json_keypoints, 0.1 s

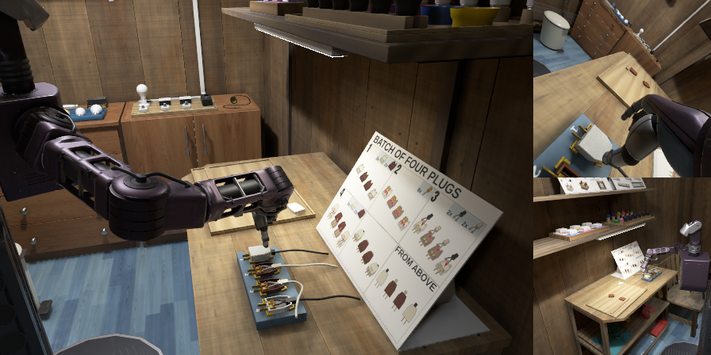R 438 -354 73, 6 0 -100, 32 95 2, 37, tips 12 5 105, 12 74 106, 6 36 62, -8 34 55, -18 33 50. Base. Camera 19 -1019 587, 50 76 -42, 83 -56 -2
{"arm": {"points": [431.0, -354.0, 193.2, 428.9, -380.8, 72.8, 447.3, -326.6, 74.0], "thumb": [12.4, 5.1, 104.7], "index": [12.5, 73.8, 105.5], "middle": [5.7, 36.1, 61.8], "ring": [-8.1, 34.3, 55.0], "little": [-17.7, 32.6, 49.9]}, "base": [0.0, 0.0, 0.000]}

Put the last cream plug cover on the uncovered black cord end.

{"arm": {"points": [469.2, -317.7, 193.2, 483.5, -347.1, 74.1, 498.2, -290.7, 76.2], "thumb": [12.6, 4.2, 104.7], "index": [12.6, 74.6, 105.4], "middle": [5.7, 36.5, 61.5], "little": [-17.3, 32.4, 49.9]}, "base": [-0.1, 0.1, 0.000]}
